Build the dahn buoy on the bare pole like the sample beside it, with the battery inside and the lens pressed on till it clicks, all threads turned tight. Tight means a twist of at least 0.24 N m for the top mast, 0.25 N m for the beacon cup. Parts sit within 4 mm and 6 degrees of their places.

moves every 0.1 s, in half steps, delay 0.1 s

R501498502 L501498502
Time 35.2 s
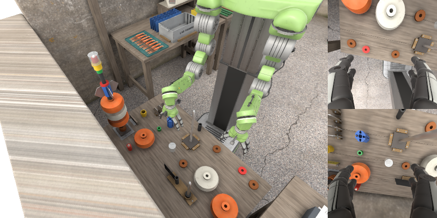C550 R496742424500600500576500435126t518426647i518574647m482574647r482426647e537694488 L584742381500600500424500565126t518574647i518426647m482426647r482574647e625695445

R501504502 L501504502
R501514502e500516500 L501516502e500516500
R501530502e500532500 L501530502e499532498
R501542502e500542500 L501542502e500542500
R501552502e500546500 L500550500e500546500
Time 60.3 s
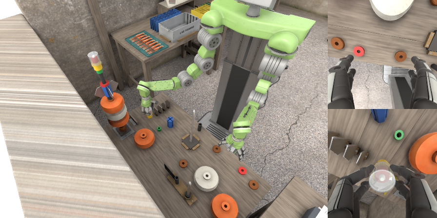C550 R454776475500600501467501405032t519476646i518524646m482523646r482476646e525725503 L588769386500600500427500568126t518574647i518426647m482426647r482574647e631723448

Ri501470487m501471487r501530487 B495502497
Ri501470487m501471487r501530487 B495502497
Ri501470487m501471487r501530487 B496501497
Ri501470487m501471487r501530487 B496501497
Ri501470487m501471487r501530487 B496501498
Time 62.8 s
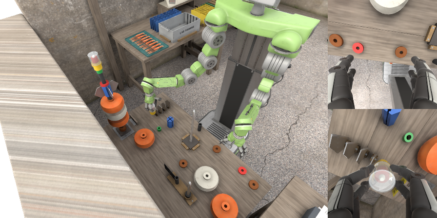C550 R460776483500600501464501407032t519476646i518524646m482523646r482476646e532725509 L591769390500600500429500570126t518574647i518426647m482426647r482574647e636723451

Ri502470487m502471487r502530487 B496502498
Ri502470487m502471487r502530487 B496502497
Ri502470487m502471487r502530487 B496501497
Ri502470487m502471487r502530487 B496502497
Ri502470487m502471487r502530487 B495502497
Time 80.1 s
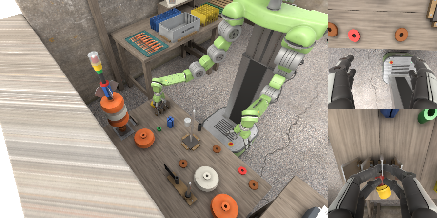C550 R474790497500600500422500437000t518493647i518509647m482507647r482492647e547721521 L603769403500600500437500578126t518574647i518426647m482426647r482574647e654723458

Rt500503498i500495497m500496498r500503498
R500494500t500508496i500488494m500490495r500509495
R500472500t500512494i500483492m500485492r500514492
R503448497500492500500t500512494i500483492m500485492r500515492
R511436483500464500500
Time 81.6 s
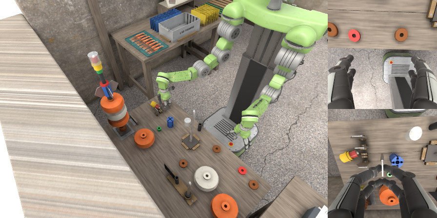C550 R487758472500600500575500434000t518494646i518508646m482505646r482494645e552710512 L603769403500600500437500578126t518574647i518426647m482426647r482574647e654723458

R536478446500402500500
R539490445500402500500
R541502444500400500500
R542518446500400500500
R540532451500404500500
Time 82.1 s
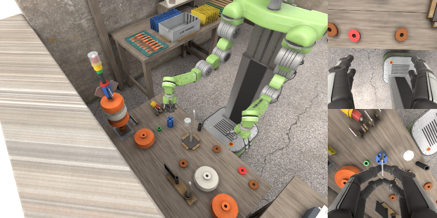C550 R497757459500600500599500511000t518494646i518508646m482505646r482494645e555706507 L603769403500600500437500578126t518574647i518426647m482426647r482574647e654723458

R531542463500418500500
R521542475498438501500
R513528489497466499500
hold
hold
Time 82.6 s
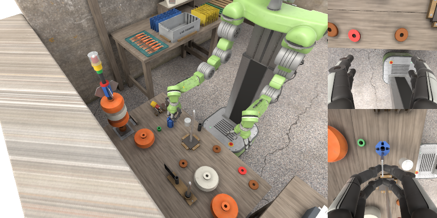C550 R503766451500600500578500563000t518494646i518508646m482505646r482494645e559708504 L603770403500600500437500578126t518574647i518426647m482426647r482574647e654723458

hold
hold
hold
R501504504
R504512505
R504514505
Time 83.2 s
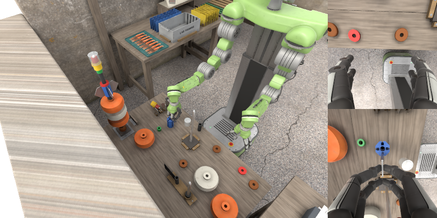C550 R503767451500600500578500562000t518494646i518508646m482505646r482494645e559709504 L603770403500600500437500578126t518574647i518426647m482426647r482574647e654723458

R501514504
R501520502
R502532499
R501550502499500503500
R501562502
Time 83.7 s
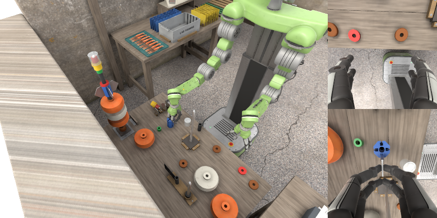C550 R503776451500600500578500562000t518494646i518508646m482505646r482494645e559712504 L603770403500600500437500578126t518574647i518426647m482426647r482574647e654723458

R501562502
R503552501500500500500
R503536501
R503522501
hold
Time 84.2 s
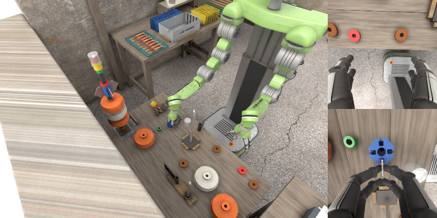C550 R503788452500600500578500562000t518494646i518508646m482505646r482494645e559716504 L603770403500600500437500578126t518574647i518426647m482426647r482574647e654723458

R501500502
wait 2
R501500502t500506498i500491497m500492497r500507497
R501502502t500501500i500499500m500499500r500501500
Rt500499500i500501500m500501500r500499500
Rt500498500i500501500m500502500r500499500
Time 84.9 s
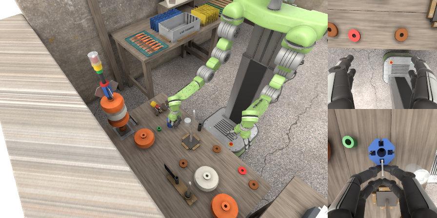C550 R503789452500600500578500562000t518493647i518509647m482506646r482493646e559716504 L603770403500600500437500578126t518574647i518426647m482426647r482574647e654723458

R503498501t500498499i500502499m500502499r500498499
R500492500t500498499i500503499m500502499r500497499
R500470500t500493500i500507500m500507500r500493500
R499446503500506500500i500505500m500508501r500494501
R494436513500536500500r500495501
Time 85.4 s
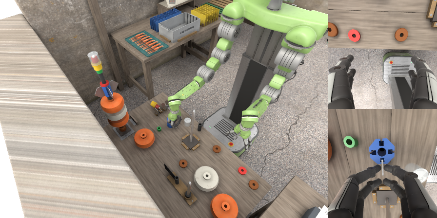C550 R503785452500600500578500562011t518487646i518514646m482511646r482488645e559715505 L603770403500600500437500578126t518574647i518426647m482426647r482574647e654723458

R485438523500566500500
R473448531500586500500
R465458538502596499500
R456472544502598499500
R455486546500598500500
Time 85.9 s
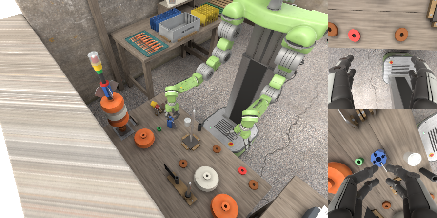C550 R496771459499600500600501497015t518484647i518515646m482515647r482485646e556713507 L603769403500600500437500578126t518574647i518426647m482426647r482574647e654723458

R453496547500598500500
R456506548500598500500
R455510546500598500500
R456514548500600500500
R456514548500600500500
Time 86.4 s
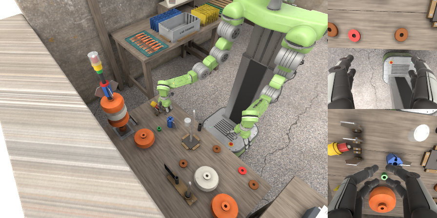C550 R484772472500600500558500419015t518484647i518515646m482515647r482485646e549714511 L603769403500600500437500578126t518574647i518426647m482426647r482574647e654723458

R456516548501598502500
R456518548501598502500
R455522551500598500500
R453524551500598500500
R453528551501596502500
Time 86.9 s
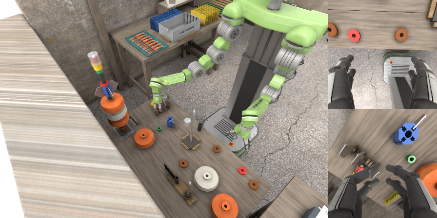C550 R471778485501600500470501405015t518484647i518515646m482515647r482485646e540713515 L603769403500600500437500578126t518574647i518426647m482426647r482574647e654723458

R461530544501584502500
R472530534501568502500
R485516518499538503500
R498504505499514503500
hold
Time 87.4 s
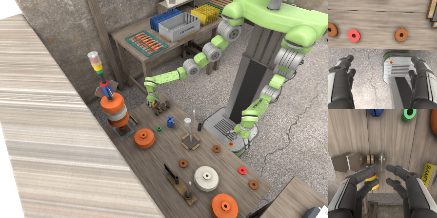C550 R463784494501600500422500437015t518484647i518515646m482515647r482485646e535711518 L603769403500600500437500578126t518574647i518426647m482426647r482574647e654723458

hold
hold
hold
R504512500500498500500t500505500i500496501m500495500r500504501
R506524500
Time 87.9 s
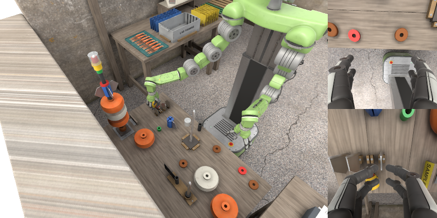C550 R463786493500600500422500437014t518485647i518515646m482515647r482485646e535711518 L603769403500600500437500578126t518574647i518426647m482426647r482574647e654723458

R506524498t500505500i500495500m500495500r500504500
R502516499t500505500i500494500m500495500r500506500
R503508501t500505500i500494500m500495500r500506500
R503502501t500505500i500494500m500495500r500505500
Rt500502499i500496498m500497499r500503499
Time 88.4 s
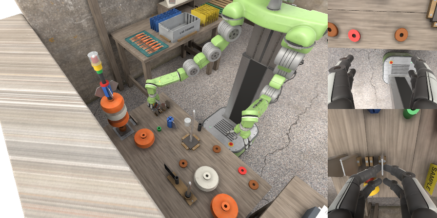C550 R463790493500600500422500437000t518492647i518509648m482508647r482492647e535711517 L603769403500600500437500578126t518574647i518426647m482426647r482574647e654723458

Rt500506497i500490495m500492496r500508496
R503494501t500510495i500484492m500487493r500514493
R502472499500498500500t500512494i500483491m500485492r500515492
R502450499500492500500t500512494i500483491r500515492
R509446495500464500500m500485493
